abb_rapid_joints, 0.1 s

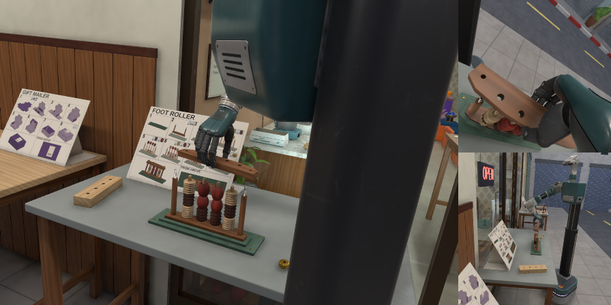R joints 48 32 -56 89 89 -90 -78, 464 -50 221, 2 -3 -100, -57 82 -4, 45, tips 15 16 124, 21 75 125, 3 75 125, -13 75 122, -27 71 109. Torso joints 885. Base. Camera -362 272 504, 88 -38 -28, -36 -93 9
MoveAbsJ [48.2,31.9,-56.0,89.2,89.2,-90.0,-78.4], vmax, fine, tool0;
g_MoveTo 44.5;
Set_thumb [14.6,15.8,124.2];
Set_index [20.7,75.2,125.3];
Set_middle [3.4,75.4,125.3];
Set_ring [-12.9,75.2,121.7];
Set_little [-27.4,71.1,109.2];
Set_torso [885.0];
Set_base [0.0,0.0,0.0];

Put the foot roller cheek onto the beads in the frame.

MoveAbsJ [48.9,26.9,-58.9,86.4,88.1,-92.1,-83.5], vmax, fine, tool0;
g_MoveTo 29.5;
Set_thumb [15.6,41.7,118.2];
Set_index [20.4,61.4,122.5];
Set_middle [3.7,67.7,123.3];
Set_ring [-12.6,71.7,121.0];
Set_little [-27.3,71.6,109.2];
